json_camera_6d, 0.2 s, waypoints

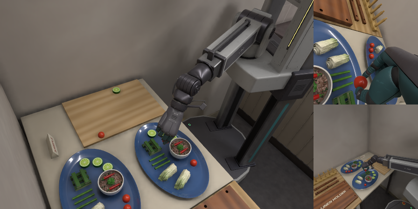R 37 133 942, -28 61 74, -31 67 -68, 6, tips 16 29 122, 16 66 123, 6 33 76, -8 29 69, -17 31 61. Base. Camera 879, 9 -71 -70
{"arm": {"position": [0.037, 0.133, 0.942], "rotation": [0.909, 0.417, 0.003, -0.305, 0.670, -0.677], "gripper": 0.006, "thumb": [0.016, 0.029, 0.122], "index": [0.016, 0.066, 0.123], "middle": [0.006, 0.033, 0.076], "ring": [-0.008, 0.029, 0.069], "little": [-0.017, 0.031, 0.061]}, "base": [0.000, 0.000, 0.000]}

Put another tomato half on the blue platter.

{"arm": {"position": [0.087, 0.153, 0.928], "rotation": [0.905, 0.426, -0.013, -0.322, 0.664, -0.675], "gripper": 0.000, "thumb": [0.017, 0.034, 0.121], "index": [0.016, 0.062, 0.122], "middle": [0.006, 0.033, 0.075], "ring": [-0.008, 0.029, 0.067], "little": [-0.016, 0.031, 0.062]}, "base": [0.000, 0.000, 0.000]}
